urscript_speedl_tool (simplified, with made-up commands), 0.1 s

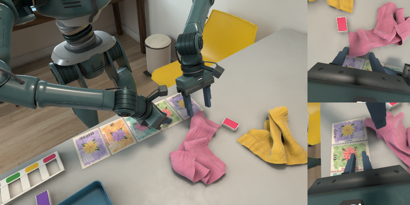R 19 537 455, 54 76 37, 57 0 -82, 20. L 127 491 455, 19 93 -32, -85 -1 -53, 64. Base. Camera 554, -3 71 70, 100 4 0

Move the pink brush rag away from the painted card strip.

right: speedl(in_tool([-0.002, 0.005, -0.001, 0.00, 0.00, 0.00]), a=5)
right: rq_move(208)
left: speedl(in_tool([0.020, 0.030, 0.080, 0.03, 0.29, 0.05]), a=5)
left: rq_move(107)
set_base([0.000, 0.000, 0.00])
